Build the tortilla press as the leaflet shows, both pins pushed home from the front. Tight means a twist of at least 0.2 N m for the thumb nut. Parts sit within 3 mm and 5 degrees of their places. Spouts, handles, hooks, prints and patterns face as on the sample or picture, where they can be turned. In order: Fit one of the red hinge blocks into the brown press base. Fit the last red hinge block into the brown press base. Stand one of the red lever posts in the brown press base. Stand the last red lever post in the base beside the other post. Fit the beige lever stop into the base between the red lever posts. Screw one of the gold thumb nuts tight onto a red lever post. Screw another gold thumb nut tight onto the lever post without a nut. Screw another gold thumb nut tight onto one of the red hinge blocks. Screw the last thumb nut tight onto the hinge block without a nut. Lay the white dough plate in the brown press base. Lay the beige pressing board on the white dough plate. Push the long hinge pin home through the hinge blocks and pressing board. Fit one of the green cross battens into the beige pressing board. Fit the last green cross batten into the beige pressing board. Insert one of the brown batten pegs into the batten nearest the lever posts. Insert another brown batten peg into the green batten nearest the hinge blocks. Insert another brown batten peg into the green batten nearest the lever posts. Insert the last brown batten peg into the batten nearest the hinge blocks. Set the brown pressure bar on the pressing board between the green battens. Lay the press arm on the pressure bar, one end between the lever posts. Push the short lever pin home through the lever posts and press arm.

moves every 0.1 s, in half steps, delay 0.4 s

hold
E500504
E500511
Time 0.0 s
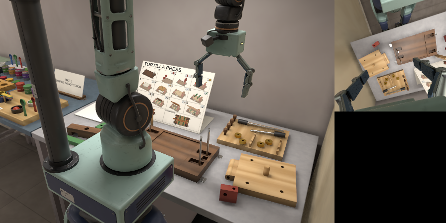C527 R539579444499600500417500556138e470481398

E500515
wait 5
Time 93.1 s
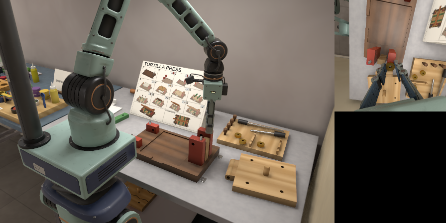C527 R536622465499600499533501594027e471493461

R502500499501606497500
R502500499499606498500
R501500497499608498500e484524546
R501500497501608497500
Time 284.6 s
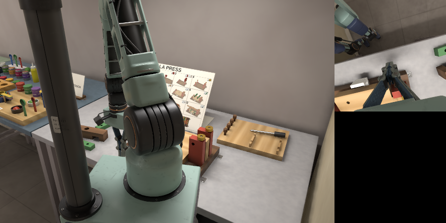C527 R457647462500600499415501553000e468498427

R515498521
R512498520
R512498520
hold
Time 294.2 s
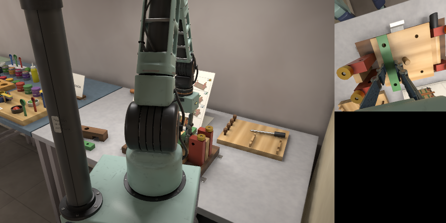C527 R514637470501600500415501553028e497494424

R500506500500500502500
R500510502
R502512502
R500512502
R500510500
R500510500
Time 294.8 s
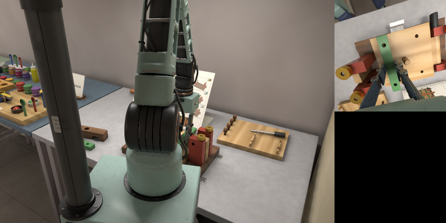C527 R514638470500600500415500553028e498494425

R500510500
R500508500
R500500500
hold
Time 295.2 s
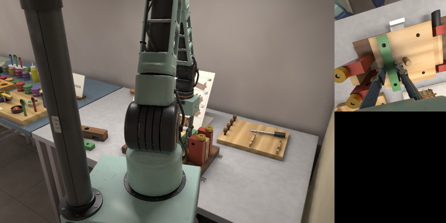C527 R514640470500600500415500553028e499496427

hold
hold
hold
hold
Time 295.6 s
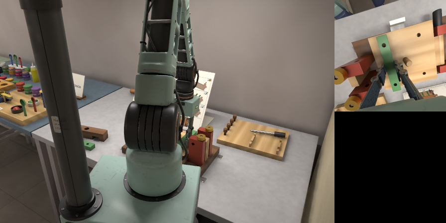C527 R514640470500600500415500553028e499496427

R500500500500500500511
hold
hold
hold
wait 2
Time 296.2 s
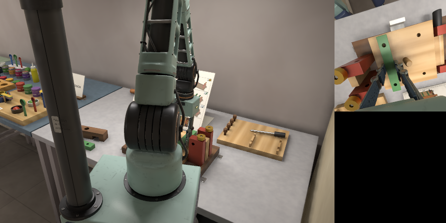C527 R514641470500600500415500553038e499496427

R500490500
R500476500
R500462500
R500456500
R500462500
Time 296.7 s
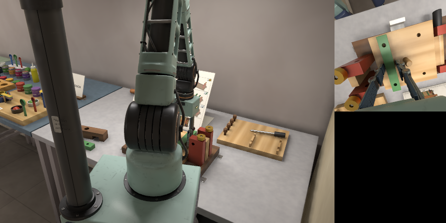C527 R514640470500600500415500553039e499495426

R500474500
R500486500
hold
hold
